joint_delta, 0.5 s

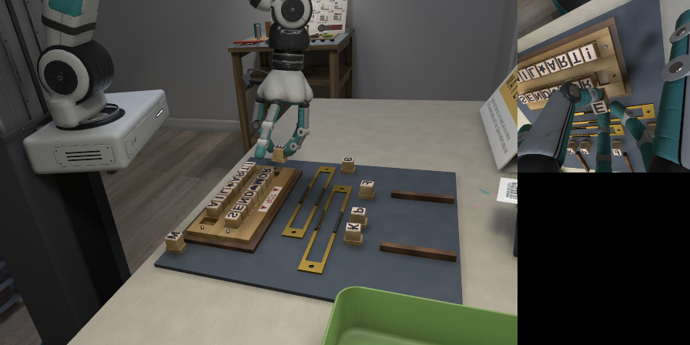R joints 4 15 119 -12 54 4, 474 -68 83, -14 -17 -98, 99 0 -14, 20, tips 0 -18 147, 111 -36 131, 10 13 146, -11 15 147, -109 -35 133. Torso joints 534. Base. Camera 523 -822 408, -12 89 -45, 99 8 -10

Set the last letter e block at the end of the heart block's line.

R492485531495494507497t500502499i500500500m500500500r501498499l500500500
